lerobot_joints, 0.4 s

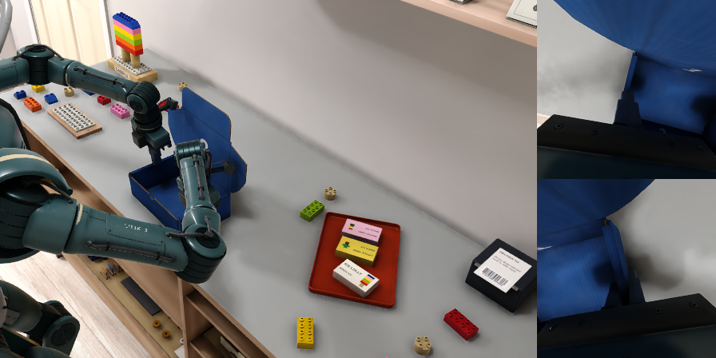R joints 58 31 -72 95 56 -89 61, 485 -123 29, 14 -1 -99, -4 -100 0, 10. L joints 78 25 -89 92 70 -89 66, 496 97 86, 14 11 -98, -2 -99 -11, 0. Torso joints 395. Base. Camera -123 -966 954, 55 57 -61, 73 -68 3
{"right_j1.pos": 58.2, "right_j2.pos": 30.5, "right_j3.pos": -72.0, "right_j4.pos": 94.8, "right_j5.pos": 56.1, "right_j6.pos": -88.9, "right_j7.pos": 61.2, "right_grip.pos": 9, "left_j1.pos": 78.5, "left_j2.pos": 25.1, "left_j3.pos": -89.1, "left_j4.pos": 91.7, "left_j5.pos": 69.7, "left_j6.pos": -88.9, "left_j7.pos": 65.5, "left_grip.pos": 0, "t1.pos": 395.1, "forward.pos": 0.0, "left.pos": 0.0, "turn_left.pos": 0.0}

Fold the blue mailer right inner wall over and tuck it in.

{"right_j1.pos": 56.8, "right_j2.pos": 30.1, "right_j3.pos": -72.6, "right_j4.pos": 93.2, "right_j5.pos": 55.0, "right_j6.pos": -86.9, "right_j7.pos": 61.1, "right_grip.pos": 20, "left_j1.pos": 78.1, "left_j2.pos": 25.0, "left_j3.pos": -89.3, "left_j4.pos": 91.3, "left_j5.pos": 69.7, "left_j6.pos": -88.4, "left_j7.pos": 65.3, "left_grip.pos": 0, "t1.pos": 393.9, "forward.pos": 0.1, "left.pos": 0.0, "turn_left.pos": 0.0}
